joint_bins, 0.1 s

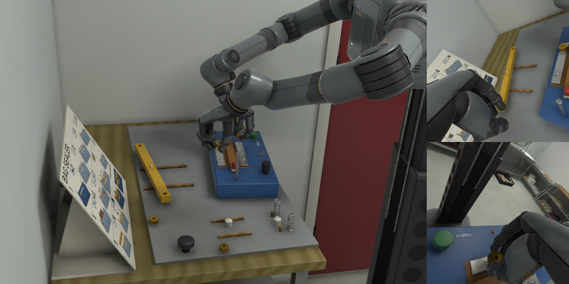R joints 37 49 -54 101 96 -84 -90, 431 -130 114, 0 0 -100, -74 67 0, 16, tips 16 29 123, 25 62 124, 6 62 124, -14 43 56. L joints 57 77 -84 125 42 -36 48, 520 150 207, -1 0 -100, -82 57 1, 12, tips 16 -33 124, 25 -61 125, 6 -61 124, -13 -40 67. Torso joints 850. Base. Camera 591 1430 840, -4 -90 -44, -100 3 3

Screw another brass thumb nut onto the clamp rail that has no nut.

127 127 127 126 127 129 126 4 128 128 128 128 128 128 128 128 128 128 128 128 128 128 128 128 128 128 128 33 128 128 128 128 128 128 128 128 128 128 128 128 128 128 128 128
